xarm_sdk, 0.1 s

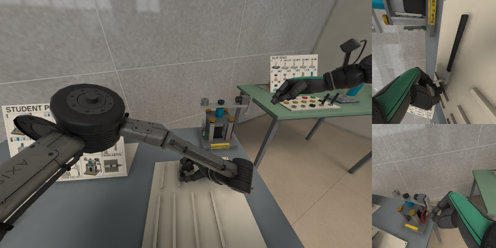R 673 -275 1006, -13 69 -71, 98 19 1, 0, tips 8 47 122, 17 48 124, 6 45 63, -10 43 56, -22 42 50. L 464 61 802, -14 75 -64, -98 -17 1, 6, tips 15 -33 124, 16 -62 125, 7 -44 65, -10 -41 58, -22 -41 53. Base. Head 6 21. Camera 202 10 1210, 82 10 -57, 10 -99 -3
right.set_servo_cartesian([673.1, -275.3, 1005.6, 178.9, -44.7, 101.9])
right.set_gripper_position(0)
right.move_thumb(7.6, 47.1, 122.1)
right.move_index(17.3, 47.7, 123.9)
right.move_middle(6.3, 45.3, 62.7)
right.move_ring(-9.9, 42.9, 56.1)
right.move_little(-22.1, 42.0, 50.5)
left.set_servo_cartesian([463.8, 61.0, 801.8, 179.2, 49.9, -80.6])
left.set_gripper_position(50)
left.move_thumb(15.1, -32.6, 124.4)
left.move_index(15.5, -62.1, 125.0)
left.move_middle(6.5, -44.3, 65.4)
left.move_ring(-9.6, -41.4, 58.5)
left.move_little(-21.8, -41.3, 52.7)
base.move(0.0, 0.0, 0.0)
head.move(6.1, 20.7)

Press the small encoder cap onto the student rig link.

right.set_servo_cartesian([673.0, -275.4, 1005.8, 178.9, -44.7, 101.9])
right.set_gripper_position(4)
right.move_thumb(16.1, 55.8, 119.6)
right.move_index(18.2, 40.6, 120.9)
right.move_middle(6.3, 45.2, 62.5)
right.move_ring(-10.0, 43.0, 56.0)
right.move_little(-21.8, 42.1, 50.3)
left.set_servo_cartesian([464.1, 61.0, 822.4, 179.3, 50.0, -80.5])
left.set_gripper_position(0)
left.move_thumb(16.0, -39.1, 122.4)
left.move_index(16.3, -56.0, 123.4)
left.move_middle(6.4, -44.5, 65.9)
left.move_ring(-9.7, -41.5, 58.4)
left.move_little(-21.5, -41.4, 52.6)
